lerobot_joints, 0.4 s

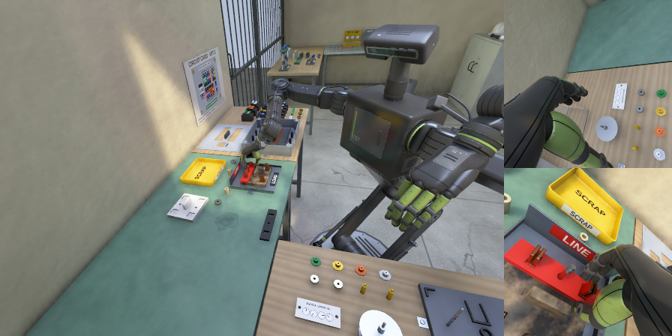R joints 96 63 -111 123 47 -83 105, 453 -310 887, 0 0 -100, 79 -61 0, 28, tips 15 26 124, 23 69 125, 6 69 125, -10 41 63, -21 40 58. L joints 107 86 -56 120 96 -103 35, 337 372 1172, 0 0 -100, -100 0 0, 96, tips 15 12 123, 21 -106 124, 4 -106 125, -13 -107 122, -28 -104 102. Torso joints 386. Base. Camera 737 584 1537, -25 -78 -58, -93 36 -8
{"right_j1.pos": 96.5, "right_j2.pos": 63.2, "right_j3.pos": -110.8, "right_j4.pos": 122.9, "right_j5.pos": 47.1, "right_j6.pos": -82.8, "right_j7.pos": 104.7, "right_grip.pos": 30, "right_thumb_x.pos": 15.2, "right_thumb_y.pos": 25.7, "right_thumb_z.pos": 123.9, "right_index_x.pos": 23.3, "right_index_y.pos": 69.3, "right_index_z.pos": 125.2, "right_middle_x.pos": 5.9, "right_middle_y.pos": 69.0, "right_middle_z.pos": 125.0, "right_ring_x.pos": -9.7, "right_ring_y.pos": 40.7, "right_ring_z.pos": 63.2, "right_little_x.pos": -21.0, "right_little_y.pos": 39.6, "right_little_z.pos": 57.5, "left_j1.pos": 106.7, "left_j2.pos": 85.5, "left_j3.pos": -55.8, "left_j4.pos": 120.5, "left_j5.pos": 95.9, "left_j6.pos": -102.8, "left_j7.pos": 35.2, "left_grip.pos": 100, "left_thumb_x.pos": 15.1, "left_thumb_y.pos": 12.0, "left_thumb_z.pos": 123.1, "left_index_x.pos": 21.1, "left_index_y.pos": -105.7, "left_index_z.pos": 124.2, "left_middle_x.pos": 4.0, "left_middle_y.pos": -106.2, "left_middle_z.pos": 125.3, "left_ring_x.pos": -12.5, "left_ring_y.pos": -106.9, "left_ring_z.pos": 121.5, "left_little_x.pos": -28.1, "left_little_y.pos": -104.4, "left_little_z.pos": 102.2, "t1.pos": 386.2, "forward.pos": 0.0, "left.pos": 0.0, "turn_left.pos": 0.0}

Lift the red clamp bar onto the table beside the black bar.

{"right_j1.pos": 99.6, "right_j2.pos": 66.4, "right_j3.pos": -107.4, "right_j4.pos": 125.0, "right_j5.pos": 50.9, "right_j6.pos": -83.6, "right_j7.pos": 102.2, "right_grip.pos": 14, "right_thumb_x.pos": 18.2, "right_thumb_y.pos": 57.1, "right_thumb_z.pos": 112.3, "right_index_x.pos": 21.3, "right_index_y.pos": 52.3, "right_index_z.pos": 120.2, "right_middle_x.pos": 5.9, "right_middle_y.pos": 52.0, "right_middle_z.pos": 119.0, "right_ring_x.pos": -9.7, "right_ring_y.pos": 40.6, "right_ring_z.pos": 58.7, "right_little_x.pos": -21.0, "right_little_y.pos": 39.7, "right_little_z.pos": 54.7, "left_j1.pos": 106.7, "left_j2.pos": 85.6, "left_j3.pos": -55.8, "left_j4.pos": 120.5, "left_j5.pos": 95.9, "left_j6.pos": -102.8, "left_j7.pos": 35.1, "left_grip.pos": 100, "left_thumb_x.pos": 15.1, "left_thumb_y.pos": 12.0, "left_thumb_z.pos": 123.1, "left_index_x.pos": 21.1, "left_index_y.pos": -105.6, "left_index_z.pos": 124.2, "left_middle_x.pos": 4.0, "left_middle_y.pos": -106.2, "left_middle_z.pos": 125.3, "left_ring_x.pos": -12.5, "left_ring_y.pos": -106.9, "left_ring_z.pos": 121.5, "left_little_x.pos": -28.1, "left_little_y.pos": -104.4, "left_little_z.pos": 102.2, "t1.pos": 386.3, "forward.pos": 0.0, "left.pos": 0.0, "turn_left.pos": 0.0}
